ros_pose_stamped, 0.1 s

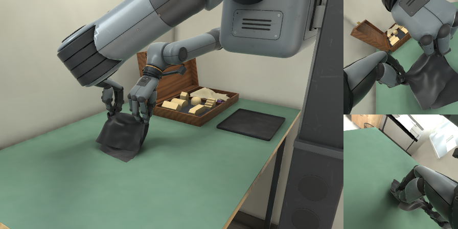R 391 38 884, -1 0 -100, 3 100 0, 0, tips 17 37 123, 23 47 124, 6 47 124, -14 43 57. L 520 41 885, -1 -1 -100, 3 100 -1, 0, tips 17 -42 122, 24 -57 124, 6 -54 123, -14 -43 57. Base. Camera -128 745 1224, 48 -81 -34, -85 -52 4
right_pose: {position: {x: 0.3910, y: 0.0377, z: 0.8844}, orientation: {x: -0.016, y: -1.000, z: 0.001, w: 0.004}}
right_gripper: {position: 0.0000}
right_thumb: {thumb_x: 0.0170, thumb_y: 0.0372, thumb_z: 0.1230}
right_index: {index_x: 0.0235, index_y: 0.0471, index_z: 0.1238}
right_middle: {middle_x: 0.0056, middle_y: 0.0468, middle_z: 0.1243}
right_ring: {ring_x: -0.0136, ring_y: 0.0430, ring_z: 0.0565}
left_pose: {position: {x: 0.5201, y: 0.0413, z: 0.8849}, orientation: {x: -0.013, y: -1.000, z: 0.004, w: 0.007}}
left_gripper: {position: 0.0000}
left_thumb: {thumb_x: 0.0174, thumb_y: -0.0424, thumb_z: 0.1221}
left_index: {index_x: 0.0244, index_y: -0.0570, index_z: 0.1242}
left_middle: {middle_x: 0.0056, middle_y: -0.0538, middle_z: 0.1231}
left_ring: {ring_x: -0.0135, ring_y: -0.0426, ring_z: 0.0567}
base: {forward: 0.0000, left: 0.0000, turn_left: 0.000}

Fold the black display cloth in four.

right_pose: {position: {x: 0.3898, y: 0.0174, z: 0.8719}, orientation: {x: -0.016, y: -1.000, z: 0.002, w: 0.006}}
right_thumb: {thumb_x: 0.0201, thumb_y: 0.0647, thumb_z: 0.1107}
right_index: {index_x: 0.0226, index_y: 0.0341, index_z: 0.1181}
right_middle: {middle_x: 0.0056, middle_y: 0.0342, middle_z: 0.1165}
right_ring: {ring_x: -0.0134, ring_y: 0.0424, ring_z: 0.0567}
left_pose: {position: {x: 0.5202, y: 0.0213, z: 0.8728}, orientation: {x: -0.013, y: -1.000, z: 0.004, w: 0.005}}
left_thumb: {thumb_x: 0.0203, thumb_y: -0.0654, thumb_z: 0.1107}
left_index: {index_x: 0.0234, index_y: -0.0432, index_z: 0.1184}
left_middle: {middle_x: 0.0056, middle_y: -0.0435, middle_z: 0.1172}
left_ring: {ring_x: -0.0134, ring_y: -0.0426, ring_z: 0.0566}
